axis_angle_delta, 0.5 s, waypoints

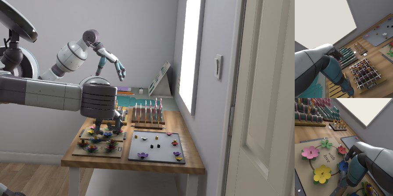R 555 207 23, -1 0 -100, 86 51 -1, 28, tips 24 24 133, 24 92 135, 9 54 91. L 501 623 242, 0 0 -100, -100 0 0, 119, tips 21 14 152, 30 -130 154, 6 -130 154. Camera 742 -1548 538, -1 98 -18, 100 2 7

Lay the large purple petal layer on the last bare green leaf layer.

right position: 0.2 -0.3 1.5; rotation: -0.07 -0.17 -0.98 0.5; gripper: 2.9; thumb: 0.0 0.0 0.0; index: 0.0 0.0 0.0; middle: 0.0 0.0 0.2
left position: 0.0 0.0 0.0
